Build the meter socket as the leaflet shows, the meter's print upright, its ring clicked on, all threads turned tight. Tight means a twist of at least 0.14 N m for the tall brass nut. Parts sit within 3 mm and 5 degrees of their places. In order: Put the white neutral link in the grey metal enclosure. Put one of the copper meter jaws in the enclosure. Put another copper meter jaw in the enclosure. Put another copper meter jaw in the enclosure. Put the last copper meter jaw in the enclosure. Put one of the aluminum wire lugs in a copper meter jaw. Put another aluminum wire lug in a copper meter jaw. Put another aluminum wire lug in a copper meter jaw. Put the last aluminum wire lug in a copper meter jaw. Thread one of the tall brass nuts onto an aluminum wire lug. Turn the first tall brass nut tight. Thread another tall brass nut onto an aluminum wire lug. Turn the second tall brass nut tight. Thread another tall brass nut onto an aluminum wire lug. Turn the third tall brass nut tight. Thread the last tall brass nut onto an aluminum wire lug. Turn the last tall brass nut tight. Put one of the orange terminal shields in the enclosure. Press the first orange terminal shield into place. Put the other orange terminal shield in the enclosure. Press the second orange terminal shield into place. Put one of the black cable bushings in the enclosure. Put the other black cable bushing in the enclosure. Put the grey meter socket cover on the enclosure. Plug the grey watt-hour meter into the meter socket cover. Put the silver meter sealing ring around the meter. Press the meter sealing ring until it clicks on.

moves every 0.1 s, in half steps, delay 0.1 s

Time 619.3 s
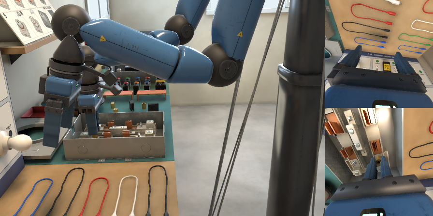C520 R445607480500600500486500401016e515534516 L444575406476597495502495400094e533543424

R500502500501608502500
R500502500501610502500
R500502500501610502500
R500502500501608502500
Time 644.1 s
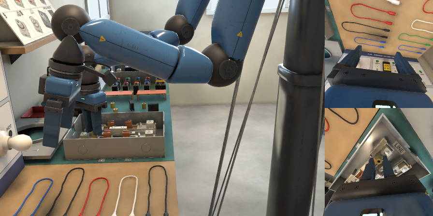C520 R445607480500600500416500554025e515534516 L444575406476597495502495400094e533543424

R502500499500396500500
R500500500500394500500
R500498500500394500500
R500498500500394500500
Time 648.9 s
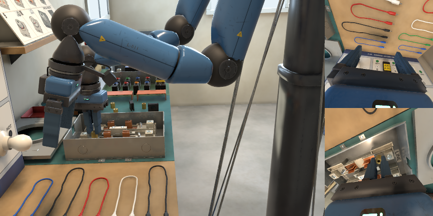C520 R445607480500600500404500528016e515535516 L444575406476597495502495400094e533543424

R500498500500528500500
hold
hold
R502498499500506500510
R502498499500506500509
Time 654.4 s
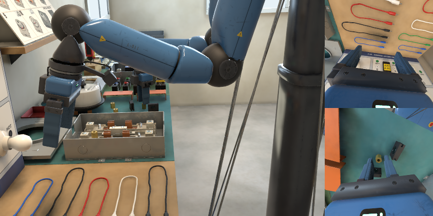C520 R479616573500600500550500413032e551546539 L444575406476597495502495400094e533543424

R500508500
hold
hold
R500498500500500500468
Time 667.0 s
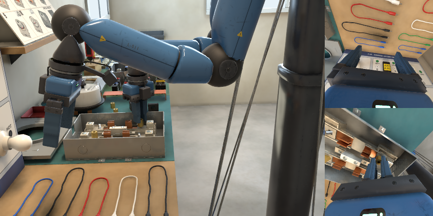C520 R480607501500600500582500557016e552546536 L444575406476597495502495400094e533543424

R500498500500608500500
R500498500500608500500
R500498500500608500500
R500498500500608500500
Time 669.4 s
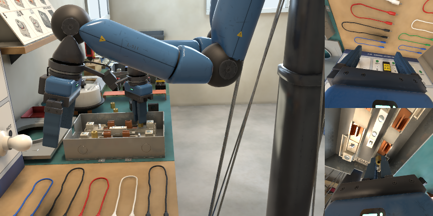C520 R480607500500600500438500578016e552546536 L444575406476597495502495400094e533543424

hold
R500498500500500500510
R501498502500500500509
hold
hold
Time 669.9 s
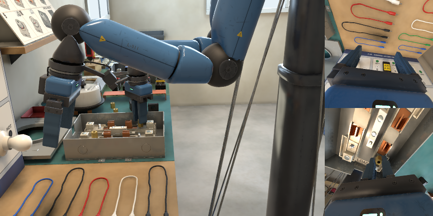C520 R480607501500600500438500579026e552546536 L444575406476597495502495400094e533543424

R502498499500494500500
R502498499500462500500
R500500500500428500500
R500500500500406500500
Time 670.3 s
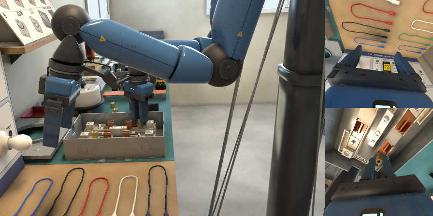C520 R480607501500600500424500564025e552546536 L444575406476597495502495400094e533543424

R500500500500396500500
R500500500500394500500
R500500500500392500500
R500500500500392500500
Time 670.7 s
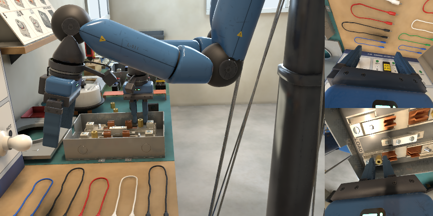C520 R480607501500600500400500491025e552546536 L444575406476597495502495400094e533543424

R500498500500392500500
R500498500500392500500
R500500500500392500500
R500500500500392500500
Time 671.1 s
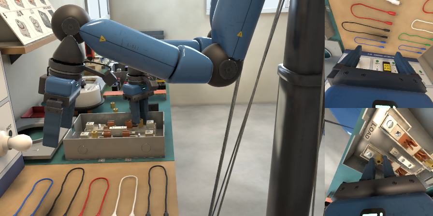C520 R480607501500600500439500420025e552546536 L444575406476597495502495400094e533543424

R502500499500392500500
R502500499500392500500
R500500500500392500500
R500498500502392499500
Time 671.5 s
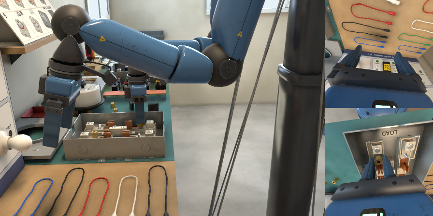C520 R480607500500600500518500402025e552546536 L444575406476597495502495400094e533543424

R500498500502392499500
R500500500500392500500
R501500502500392500500
R501500502500392500500
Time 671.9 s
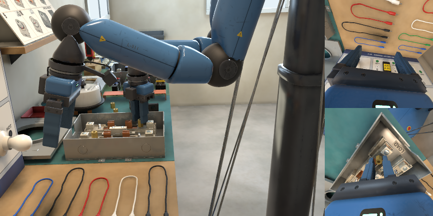C520 R480607500500600500579500438025e552546536 L444575406476597495502495400094e533543424

R500500500500392500500
R500500500500392500500
R500498500500392500500
R500498500500392500500
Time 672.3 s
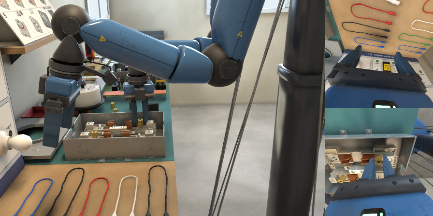C520 R480607501500600500596500527025e552546536 L444575406476597495502495400094e533543424

R500500500500394500500
R500500500500402500500
R500500500500414500500
R500500500500448500500
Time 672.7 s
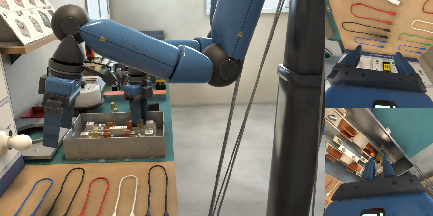C520 R480607501500600500550500586025e552546536 L444575406476597495502495400094e533543424

hold
hold
R502498499500500500475
hold
R500500500
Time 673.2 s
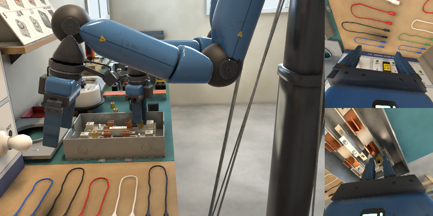C520 R480607501500600500537500593025e552546536 L444575406476597495502495400094e533543424

hold
hold
hold
R500500500500508500500
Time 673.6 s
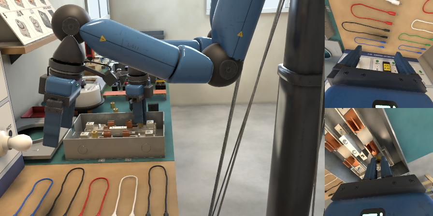C520 R480607501500600500537500593016e552546536 L444575406476597495502495400094e533543424

R500500500500538500500
R500500500500572500500
R500500500500592500500
R500500500500602500500
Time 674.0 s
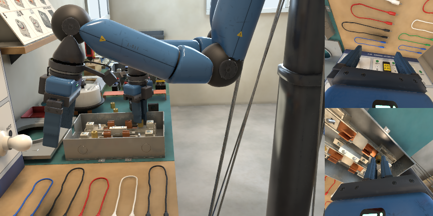C520 R480607500500600500569500573016e552546536 L444575406476597495502495400094e533543424

R500500500500608500500
R500500500500608500500
R500500500500608500500
R500500500500608500500
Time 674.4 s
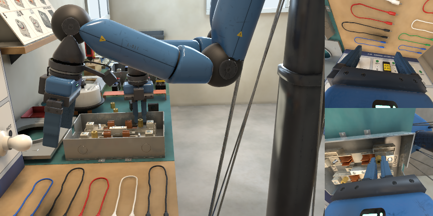C520 R480607500500600500600500510016e552546536 L444575406476597495502495400094e533543424

R500500500500608500500
R500500500500608500500
R500500500500608500500
R500500500500608500500
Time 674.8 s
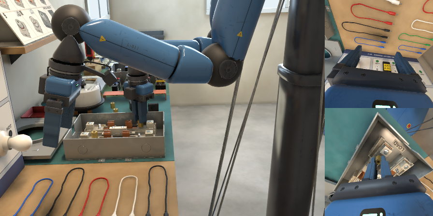C520 R480607500500600500567500426016e552546536 L444575406476597495502495400094e533543424

R500500500500608500500
R500500500500608500500
R500500500500608500500
R500498500500608500500
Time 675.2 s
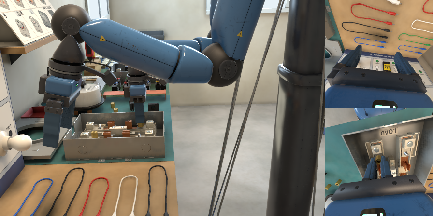C520 R480607501500600500491500400016e552546536 L444575406476597495502495400094e533543424

R500498500500608500500
R500498500500608500500
R500498500500608500500
R500498500500608500500
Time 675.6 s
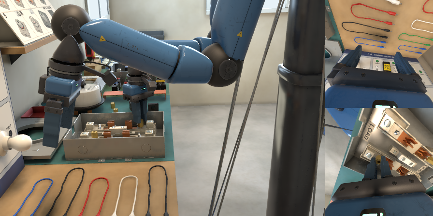C520 R480607501500600500420500440016e552546536 L444575406476597495502495400094e533543424

R500498500500608500500
R500498500500608500500
R500498500500608500500
R500498500500608500500
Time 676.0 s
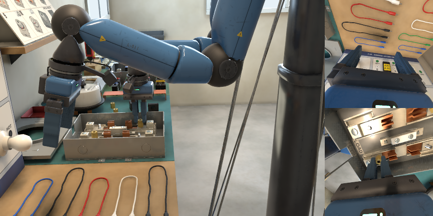C520 R480607501500600500402500518016e552546536 L444575406476597495502495400094e533543424

R500498500500600500500
R500498500500584500500
R500498500500550500500
R500498500500518500500
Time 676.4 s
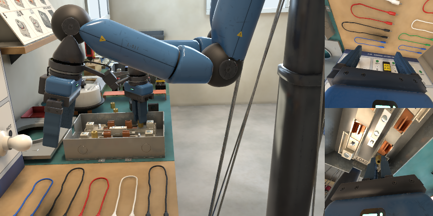C520 R480607501500600500435500576016e552546536 L444575406476597495502495400094e533543424

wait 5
R500496500
hold
hold
R500496500500500500510
R500496500500500500509
hold
hold
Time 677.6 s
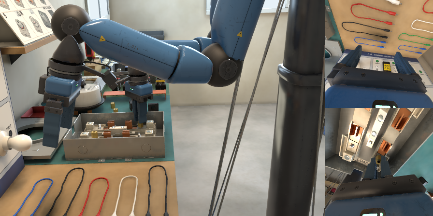C520 R480607501500600500438500579016e552546536 L444575406476597495502495400094e533543424

hold
hold
R500500500500480500500
R500500500500444500500
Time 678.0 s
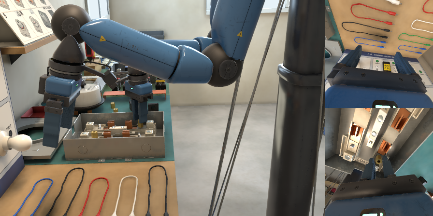C520 R480607501500600500437500577025e552546536 L444575406476597495502495400094e533543424

R500500500500416500500
R502500499500400500500
R502500499500394500500
R500500500500392500500
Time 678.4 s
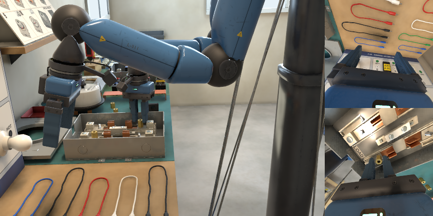C520 R480607500500600500405500532025e552546536 L444575406476597495502495400094e533543424

R500500500500392500500
R500500500500392500500
R501500502500392500500
R501498502500392500500
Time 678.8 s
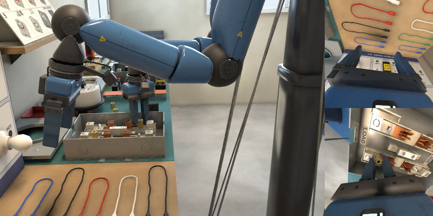C520 R480607500500600500418500443025e552546536 L444575406476597495502495400094e533543424

R500498500500392500500
R500500500502392499500
R500500500502392499500
R500500500500392500500
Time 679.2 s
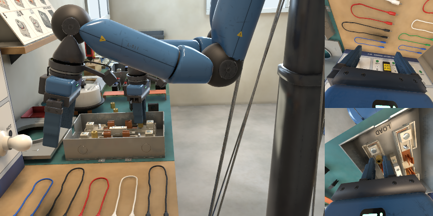C520 R480607501500600500477500403025e552546536 L444575406476597495502495400094e533543424

R500500500500392500500
R502500499500392500500
R502498499500392500500
R500498500500392500500
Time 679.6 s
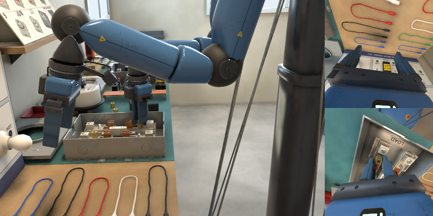C520 R480607500500600500564500423025e552546536 L444575406476597495502495400094e533543424

R500500500500392500500
R500500500500392500500
R500500500500392500500
R500500500500392500500
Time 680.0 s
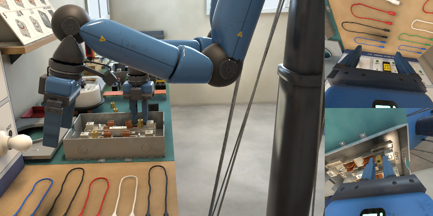C520 R480607500500600500600500496025e552546536 L444575406476597495502495400094e533543424

R500500500500392500500
R500498500502392499500
R500498500500398500500
R500500500500406500500
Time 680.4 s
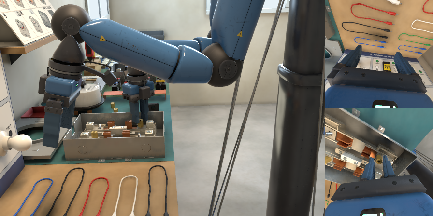C520 R480607500500600500571500571025e552546536 L444575406476597495502495400094e533543424

R501500502500432500500
R500500500500468500500
hold
hold
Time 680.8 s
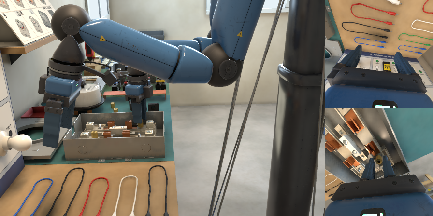C520 R480607500500600500537500593025e552546536 L444575406476597495502495400094e533543424

R500498500500500500475
hold
hold
hold
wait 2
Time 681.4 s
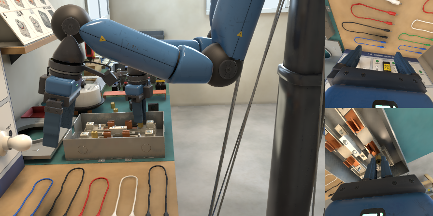C520 R480607501500600500537500593016e552546536 L444575406476597495502495400094e533543424

R502500499500520500500
R502500499500556500500
R500500500500584500500
R500500500500600500500
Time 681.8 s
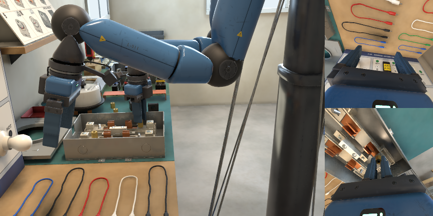C520 R480607501500600500554500584016e552546536 L444575406476597495502495400094e533543424

R500500500500606500500
R500500500501608502500
R500500500501608502500
R499500498500608500500
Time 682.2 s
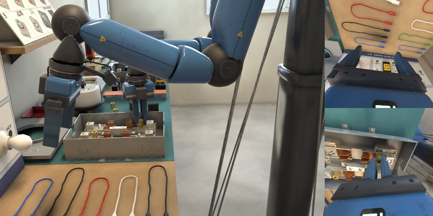C520 R480607501500600500598500520016e552546536 L444575406476597495502495400094e533543424

R499500498500608500500
R499500498500608500500
R499500498500608500500
R500500500501608502500
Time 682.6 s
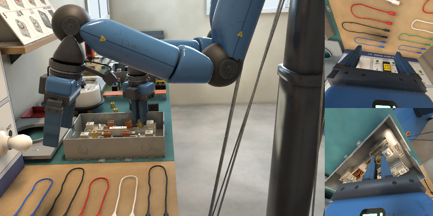C520 R480607501500600500581500441016e552546536 L444575406476597495502495400094e533543424

R500500500501608502500
R500500500500608500500
R500500500500608500500
R500498500500608500500
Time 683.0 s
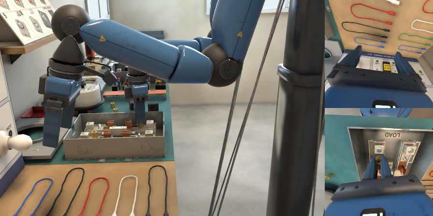C520 R481607501500600500511500401016e552546536 L444575406476597495502495400094e533543424

R500498500500608500500
R500498500500608500500
R500498500500610500500
R500498500500608500500
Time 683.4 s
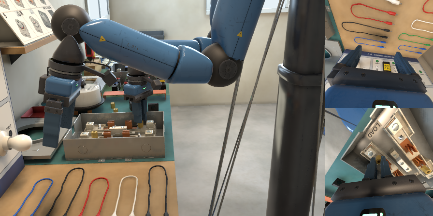C520 R480607500500600500434500425016e552546536 L444575406476597495502495400094e533543424

R500498500500608500500
R500498500500608500500
R500498500500608500500
R500498500502608499500
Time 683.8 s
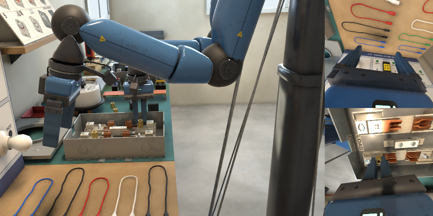C520 R480607500500600500401500488016e552546536 L444575406476597495502495400094e532543424

R500498500502604499500
R500498500500594500500
R500498500500570500500
R500498500500532500500
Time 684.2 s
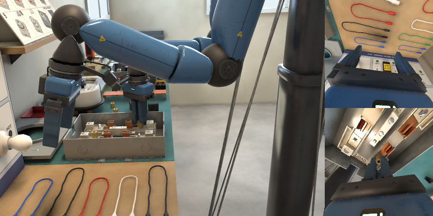C520 R480607500500600500422500563016e552546536 L444575406476597495502495400094e532543424

hold
hold
R500498500500500500510
R500498500500500500509
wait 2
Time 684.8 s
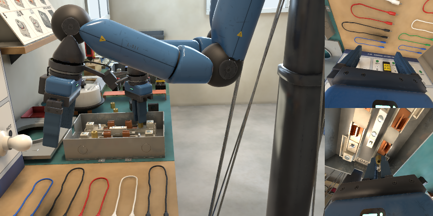C520 R480607500500600500438500579016e552546536 L444575406476597495502495400094e533543424

hold
hold
R503500501500494500500
R503500501500462500500
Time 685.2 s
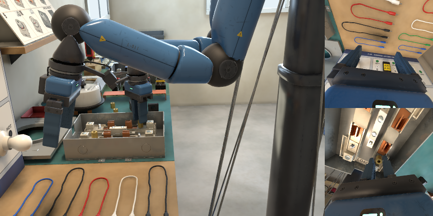C520 R480607500500600500438500579025e552546536 L444575406476597495502495400094e533543424

R500500500500428500500
R500500500500408500500
R500500500500396500500
R500500500500392500500
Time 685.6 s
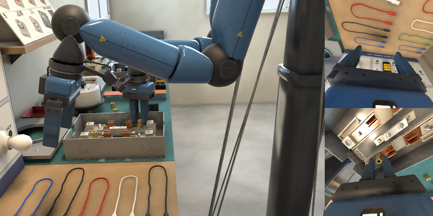C520 R480607501500600500405500532025e552546536 L444575406476597495502495400094e533543424

R500498500500392500500
R500498500500392500500
R500500500500392500500
R500500500500392500500
